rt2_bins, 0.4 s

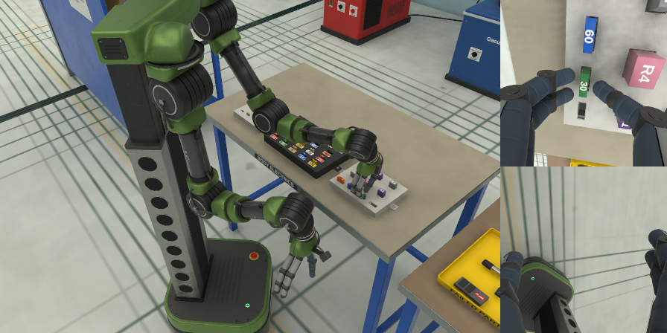R 379 -447 76, -14 -43 -89, -57 -70 43, 126, tips 0 -75 146, 12 74 147, -12 74 147. L 589 -61 51, -8 -7 -99, 72 69 -11, 19, tips 0 19 145, 12 -17 147, -12 -17 147. Base. Camera 394 -1098 1080, -13 74 -66, 99 11 -7

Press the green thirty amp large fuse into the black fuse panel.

0 128 128 128 128 128 128 0 128 128 128 128 128 128 128 128 128 128 128 127 128 128 128 218 128 128 128 128 128 128 128 128 128 128 128 128
